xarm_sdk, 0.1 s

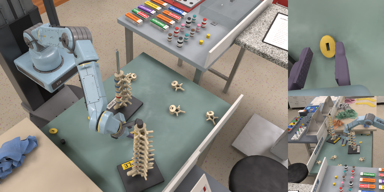R 728 -101 27, 36 46 -81, 79 -61 0, 39. Base. Camera 1070 -514 967, -35 51 -78, 81 59 2
arm.set_servo_cartesian([728.4, -100.9, 26.7, 179.9, -35.9, 52.6])
arm.set_gripper_position(466)
base.move(0.0, 0.0, 0.0)

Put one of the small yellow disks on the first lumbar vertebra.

arm.set_servo_cartesian([732.3, -96.1, 18.0, 179.8, -35.9, 52.6])
base.move(-0.1, -0.1, 0.0)
